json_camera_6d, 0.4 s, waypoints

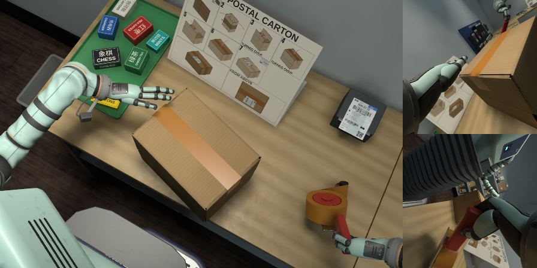R 336 249 1017, -19 -6 98, -97 -16 -20, 18, tips 7 20 105, 18 50 105, 2 52 104. L -150 -68 1137, 37 43 82, -92 29 27, 25, tips 47 -87 63, 23 -120 81, 3 -128 85. Base. Camera 1245, 1 -35 -94
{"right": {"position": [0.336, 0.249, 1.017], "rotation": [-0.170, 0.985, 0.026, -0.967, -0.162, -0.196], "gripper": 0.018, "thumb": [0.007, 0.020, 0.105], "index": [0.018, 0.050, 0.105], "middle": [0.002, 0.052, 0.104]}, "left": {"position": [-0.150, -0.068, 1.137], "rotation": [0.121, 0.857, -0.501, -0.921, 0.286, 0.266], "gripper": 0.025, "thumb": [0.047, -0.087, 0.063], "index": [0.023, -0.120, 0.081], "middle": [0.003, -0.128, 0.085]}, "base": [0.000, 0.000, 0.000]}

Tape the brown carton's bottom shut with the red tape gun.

{"right": {"position": [0.318, 0.317, 1.065], "rotation": [-0.092, 0.992, 0.089, -0.986, -0.078, -0.145], "gripper": 0.003, "thumb": [0.019, 0.051, 0.094], "index": [0.017, 0.036, 0.100], "middle": [0.003, 0.043, 0.101]}, "left": {"position": [-0.146, -0.068, 1.158], "rotation": [0.127, 0.768, -0.627, -0.789, 0.461, 0.406], "gripper": 0.024, "thumb": [0.047, -0.087, 0.063], "index": [0.022, -0.120, 0.082], "middle": [0.003, -0.128, 0.086]}, "base": [0.000, 0.000, 0.000]}
